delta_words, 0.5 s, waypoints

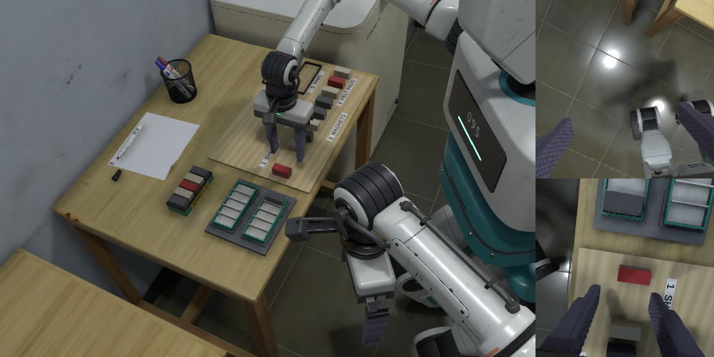R -50 955 824, -1 100 0, -89 0 46, 59. L 64 736 340, 0 100 0, -13 0 99, 128. Base. Camera 1036, -8 79 61, 99 10 0

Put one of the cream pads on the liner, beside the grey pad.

R right 22 down 24 away 66 tipright 1 L right 0 B500500500
